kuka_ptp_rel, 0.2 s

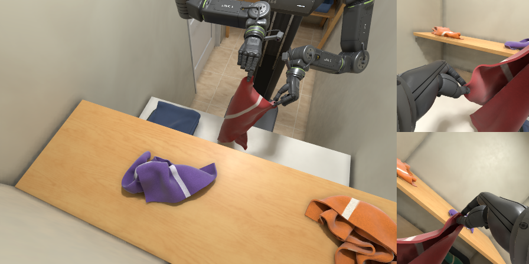R joints 83 33 -82 116 11 -79 81, 599 -42 528, 64 6 -76, 76 7 65, 0, tips 13 37 104, 13 49 106, 5 38 53, -8 36 47, -18 35 42. L joints 25 27 -44 121 -10 -75 109, 546 72 368, 56 -53 -64, -75 -65 -11, 0, tips 12 -32 105, 14 -42 105, 5 -38 53, -8 -36 47, -18 -35 42. Torso joints 941. Base. Camera 1051 -2 1009, -40 -22 -89, -37 93 -6

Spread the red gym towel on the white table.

R: PTP_REL {A1 -0.20, A2 0.73, A3 0.23, A4 0.73, A5 0.11, A6 -0.19, A7 0.26}
L: PTP_REL {A1 4.38, A2 2.92, A3 -0.13, A4 1.14, A5 5.34, A6 -2.88, A7 -5.97}
